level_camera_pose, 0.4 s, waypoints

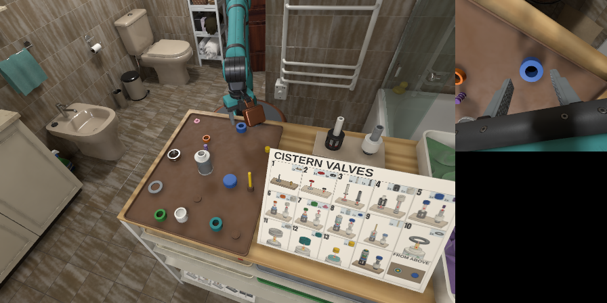R -21 669 773, 0 100 0, 92 0 39, 60. Base. Camera 737, -8 74 66, 99 11 0
R495667443500600500592500539060 B500500500

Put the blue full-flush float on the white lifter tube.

R495678443
